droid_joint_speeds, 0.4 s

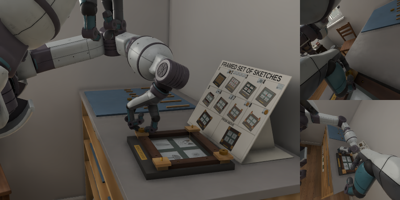R joints 139 98 -44 120 132 -103 -4, 342 -444 384, 0 0 -100, 71 71 0, 16, tips 24 32 133, 26 84 135, 8 55 93. L joints 139 7 -102 96 127 -108 -139, 560 -96 41, -1 1 -100, 68 -73 -2, 7, tips 27 -39 132, 27 -77 135, 9 -56 79. Torso joints 284. Base. Camera 167 -1109 427, 38 89 -24, 92 -39 0

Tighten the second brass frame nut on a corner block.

[0.00, 0.00, 0.00, 0.00, 0.00, 0.00, 0.00, 0.86, 0.000, 0.000, 0.000, 0.000, 0.000, 0.000, 0.000, 0.000, 0.000, 0.00, 0.00, 0.00, 0.00, 0.00, 0.00, 0.00, 0.89, 0.001, 0.048, 0.016, -0.009, -0.052, 0.021, 0.000, 0.000, 0.000, 0.000, 0.000, 0.000, 0.000]
